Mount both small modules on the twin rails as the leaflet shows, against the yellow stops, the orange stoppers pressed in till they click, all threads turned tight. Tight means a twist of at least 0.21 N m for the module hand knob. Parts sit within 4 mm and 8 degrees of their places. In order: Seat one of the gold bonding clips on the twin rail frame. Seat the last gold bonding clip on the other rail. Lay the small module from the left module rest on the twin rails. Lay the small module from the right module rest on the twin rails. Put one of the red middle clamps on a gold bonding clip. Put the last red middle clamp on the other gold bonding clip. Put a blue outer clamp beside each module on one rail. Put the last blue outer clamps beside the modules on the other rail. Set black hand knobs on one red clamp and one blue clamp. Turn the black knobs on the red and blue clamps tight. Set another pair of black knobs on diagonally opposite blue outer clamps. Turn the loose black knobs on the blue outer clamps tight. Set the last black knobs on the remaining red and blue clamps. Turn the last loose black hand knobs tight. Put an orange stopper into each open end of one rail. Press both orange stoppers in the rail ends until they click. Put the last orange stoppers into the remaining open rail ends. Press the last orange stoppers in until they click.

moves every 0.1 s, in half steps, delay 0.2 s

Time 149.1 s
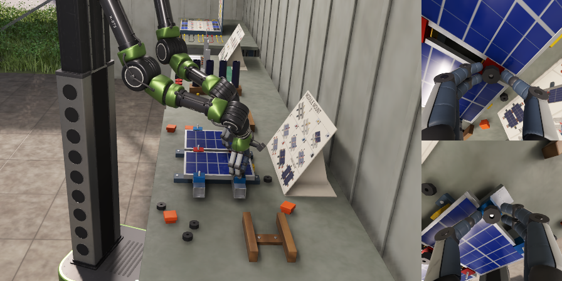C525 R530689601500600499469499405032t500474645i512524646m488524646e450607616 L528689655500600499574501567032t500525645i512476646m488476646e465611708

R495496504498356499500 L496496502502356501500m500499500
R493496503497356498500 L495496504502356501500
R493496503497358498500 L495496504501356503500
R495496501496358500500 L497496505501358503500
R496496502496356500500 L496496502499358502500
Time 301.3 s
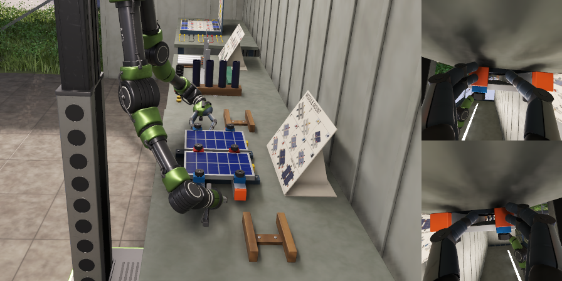C525 R503705579497555583400500497048t500467646i512532646m488531646e447617583 L498705728503555417600500503048t500533646i512469646m488469646e443617720

R499500513 L499500486
R498502520 L498502480
R497504524 L498504473m500499501
R496506530m500500501 L498506468
R496506535m500500502 L496508465
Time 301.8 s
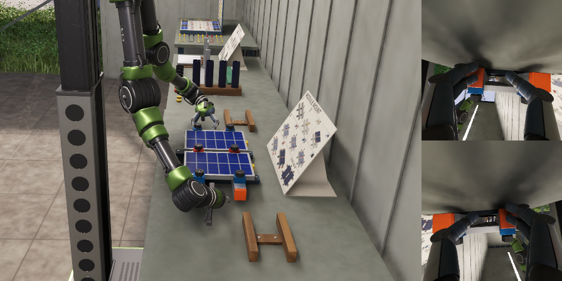C525 R504705580497556583400500496048t500467646i512532646m488532645e447617583 L500705727503556417600500503048t500533646i512469646m488468645e443617719

Rm500499503 L496508465m500500503
Lm500501504
Rm500498504 Lm500501505
hold
Rm500497505 Lm500502506
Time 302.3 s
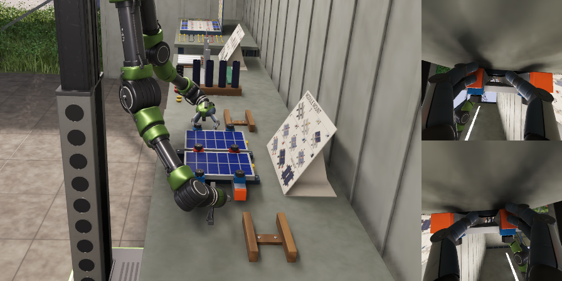C525 R505705581495557582400501494049t500467646i512532646m488534644e448617583 L500705726501557418600499500049t500533646i512469646m488467644e444617719

R490508532
R490506524t500491500i500509500m500507505 L491506472t500509500i500490500m500492505
R491504515t500489500i500511500m500511504 L491504480t500511500i500488500m500488504
R491502504m500513504 L491504492i500490500m500485504
R492502493m500515503 L491502504m500484503
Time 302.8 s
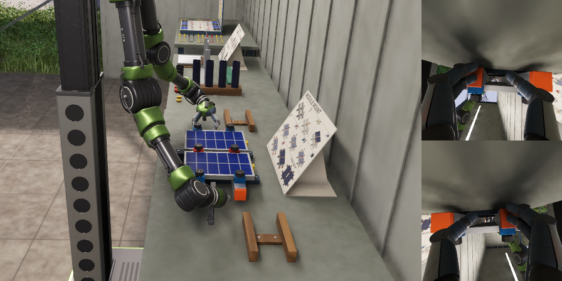C525 R505705580495557582400501493054t500463646i512535646m488533646e448617583 L500705727500557418600499500054t500537646i512465646m488467646e444617720

R491490480m500517502 L490490517m500482502
R493468465m500515500 L490468532500496500500m500484500
R495430457m500503498 L494430541m500496498
R499388462m500495498 L496390537m500505498
R499372478 L498372522m500507498
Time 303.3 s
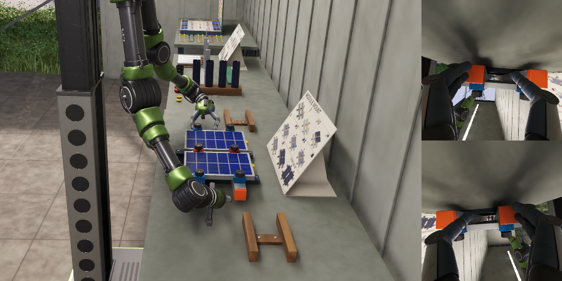C525 R504702576497556583400500496073t500456646i512543646m488550649e447617582 L499702730502556417600500503074t500544646i512458646m488449649e444617720

R499380497m500495499 L498382503m500506499
R498412508 L498414492m500503499
L497452489
R497480505
R499494502
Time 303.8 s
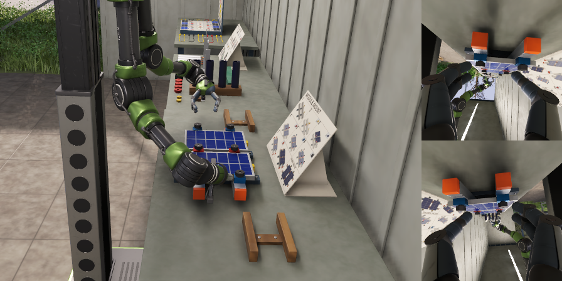C525 R504680573497556583400500497069t500456646i512543646m488543647e440618591 L499680733503557418600500503070t500544646i512458646m488457647e437618711

hold
hold
hold
L497498501
hold
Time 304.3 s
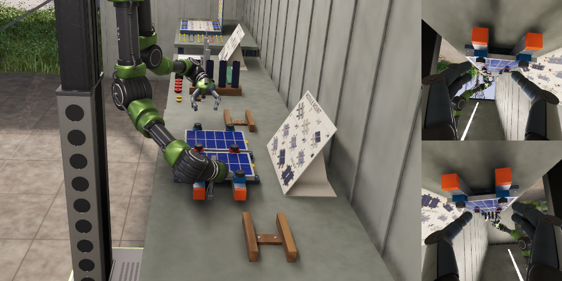C525 R505679574497556583400500497069t500456646i512543646m488543647e440618592 L499679733503556417600500503070t500544646i512458646m488457647e437618710

hold
hold
hold
hold
hold
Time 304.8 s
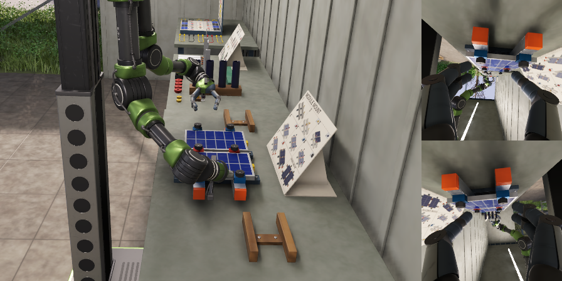C525 R504679574497556583400500497069t500456646i512543646m488543647e440618592 L499679733503556417600500503070t500544646i512458646m488457647e437618710

done
